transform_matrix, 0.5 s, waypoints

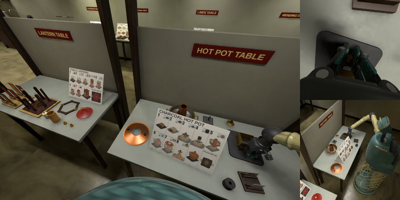R 631 -501 34, -1 0 -100, 4 100 0, 16. Base. Camera 130 23 812, 71 22 -67, 29 -96 0
matrix: -0.999 0.038 -0.010 0.631 0.038 0.999 0.000 -0.501 0.010 0.000 -1.000 0.034; gripper: 0.016
base: 0.000 0.000 0.000

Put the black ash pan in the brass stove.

matrix: -0.999 0.038 -0.005 0.646 0.038 0.999 0.000 -0.500 0.005 0.000 -1.000 0.034; gripper: 0.000
